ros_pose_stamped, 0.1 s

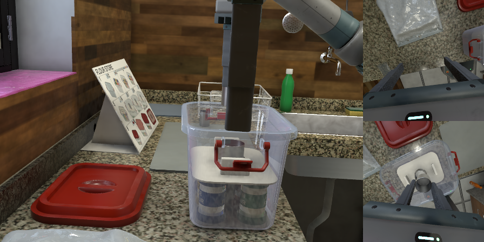R 490 140 288, 0 -1 -100, -41 -91 1, 49. L 481 557 309, 0 0 -100, 0 -100 0, 128. Base. Camera 485 1005 392, 13 -96 -23, -99 -14 4
right_pose: {position: {x: 0.4904, y: 0.1405, z: 0.2880}, orientation: {x: 0.978, y: -0.210, z: -0.001, w: 0.005}}
right_gripper: {position: 0.0494}
left_pose: {position: {x: 0.4806, y: 0.5566, z: 0.3094}, orientation: {x: 1.000, y: 0.001, z: -0.001, w: 0.001}}
left_gripper: {position: 0.1280}
base: {forward: 0.0000, left: 0.0000, turn_left: 0.000}

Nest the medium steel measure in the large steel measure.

right_pose: {position: {x: 0.4863, y: 0.1562, z: 0.2881}, orientation: {x: 0.978, y: -0.210, z: -0.001, w: 0.000}}
right_gripper: {position: 0.0394}
left_pose: {position: {x: 0.4805, y: 0.5560, z: 0.3097}, orientation: {x: 1.000, y: 0.000, z: -0.001, w: 0.001}}
base: {forward: 0.0000, left: 0.0002, turn_left: 0.000}
